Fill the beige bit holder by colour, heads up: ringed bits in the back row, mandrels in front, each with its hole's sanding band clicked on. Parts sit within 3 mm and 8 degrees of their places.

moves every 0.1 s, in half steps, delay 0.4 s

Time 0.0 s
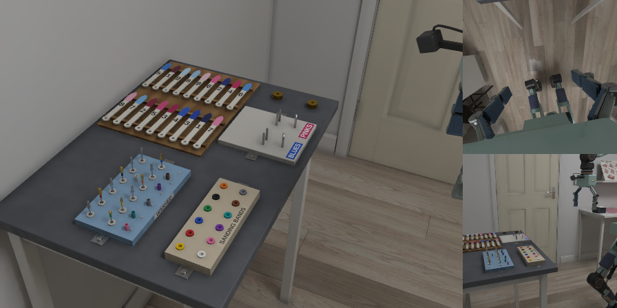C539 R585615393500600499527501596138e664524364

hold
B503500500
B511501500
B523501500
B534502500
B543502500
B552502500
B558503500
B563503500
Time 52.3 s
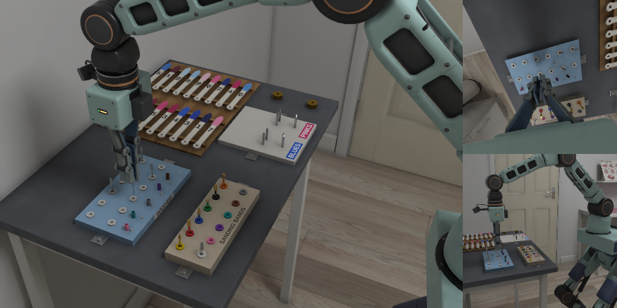C539 R462648428500600500543500590003e539549398

R579500444
R576504445
R568522452
R554538461
R531542475
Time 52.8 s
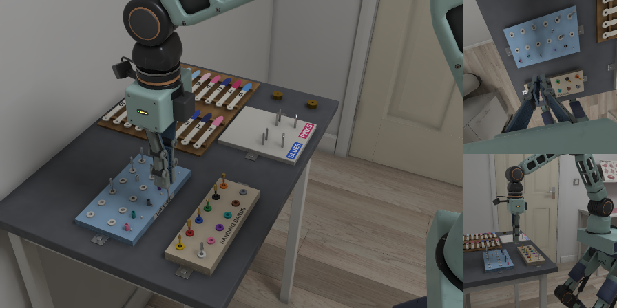C539 R481641415499600500543500590003e556535389

R512532490
R501518498
hold
hold
hold
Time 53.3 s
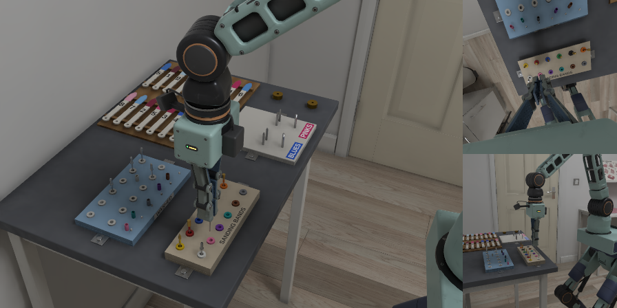C539 R497648403500600500543500590003e567529384

R499504502
R500510500
R500516500
R500518500
R500518500
R500518500
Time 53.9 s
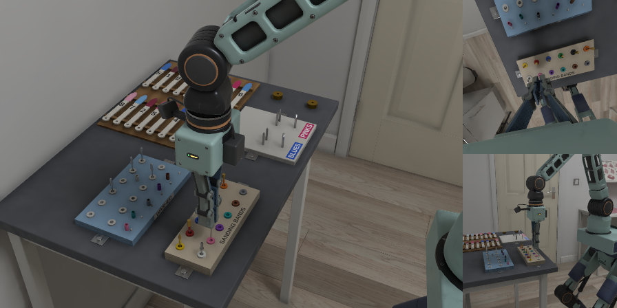C539 R497651403500600500543500590003e566530385

R500512500
hold
hold
R500500500500500500510
R500500500500500500508
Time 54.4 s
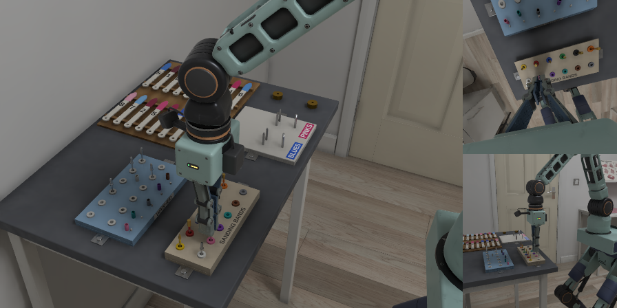C539 R497656403500600500543500590003e563531385

hold
hold
hold
hold
R497480501
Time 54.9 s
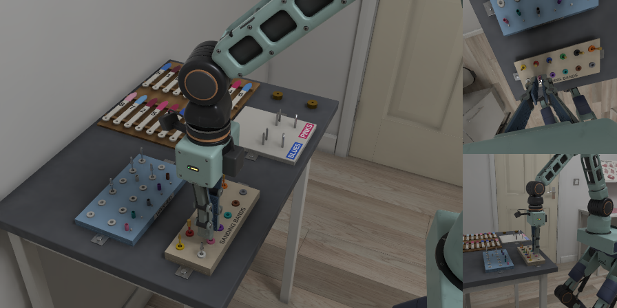C539 R497656403500600500543500590014e563531385

R490464506
R465466525
R437480544
R423492553
R421498553
R420500555
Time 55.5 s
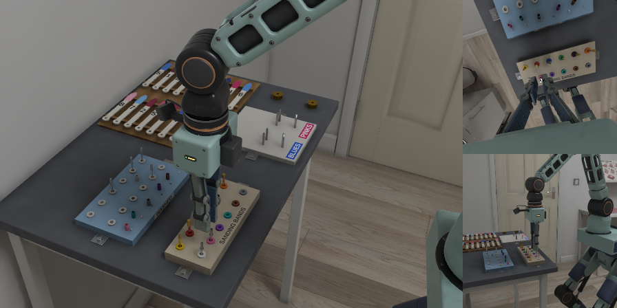C539 R495651404500600500543500590014e564530385

R420502555
R421502553
R418502554
R421502552
R429504546
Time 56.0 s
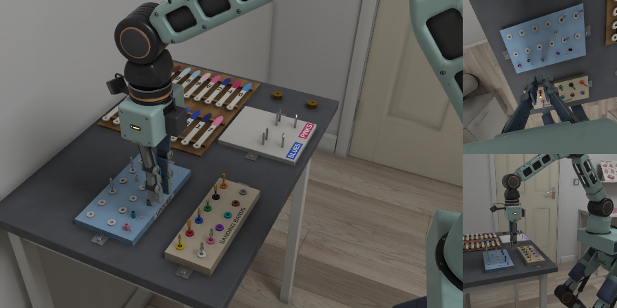C539 R474649418501600499543500590014e549540392

R448508536
R469510520
R486506509
R495502502
hold
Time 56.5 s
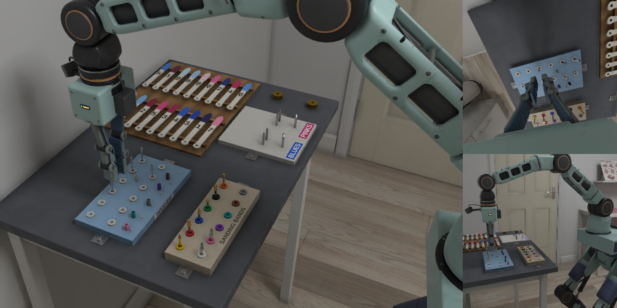C539 R453650432501600499543500591014e533557401

hold
hold
hold
R500514500
R500528500
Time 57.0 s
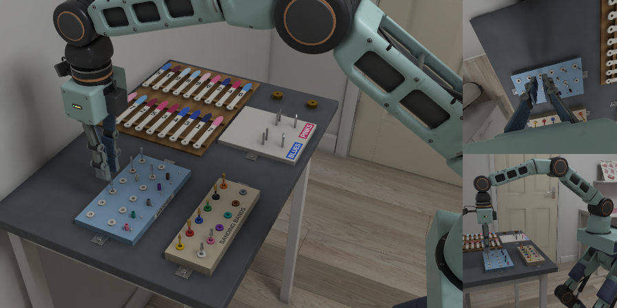C539 R450651434500600500542500591014e529562402

R500526500
R500512500
R500504500
hold
R500500500500500500486
hold
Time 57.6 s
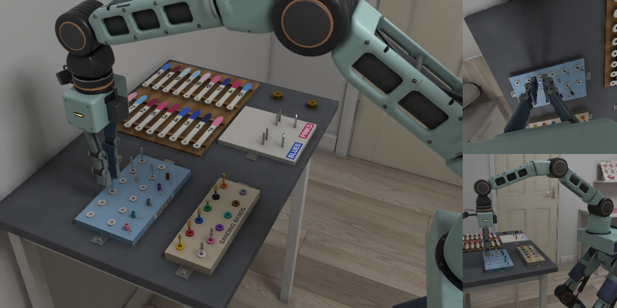C539 R450655434500600500542500591014e529563403

hold
hold
hold
hold
R500480500
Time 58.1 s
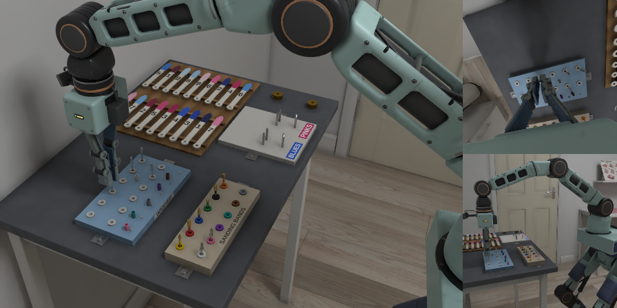C539 R450656434500600500542500591004e529563403

R503458499
R517438493
R536434483
R560452470
R578478462
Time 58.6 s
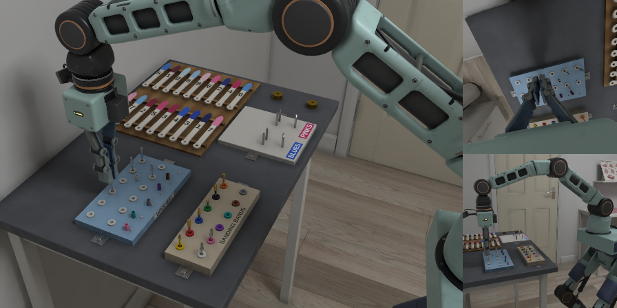C539 R450653434500600500542500591003e529563402

R588494460
R589498458
R588500460
R586500459
R586502459
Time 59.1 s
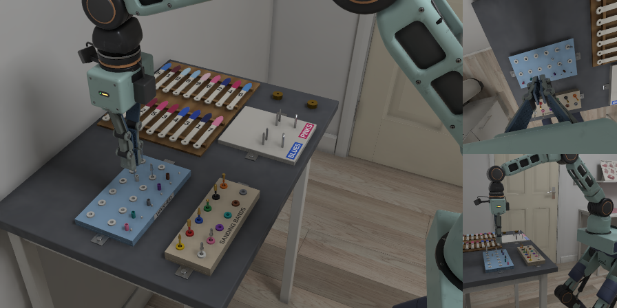C539 R465641427499600500543500590003e541547397

R586506461
R577522464
R562538471
R535540484
R512532495
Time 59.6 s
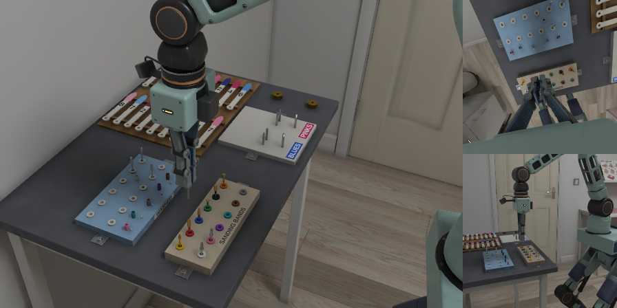C539 R490642415499600500543500590003e561532389

R501520498
hold
hold
R500502500
R500508500
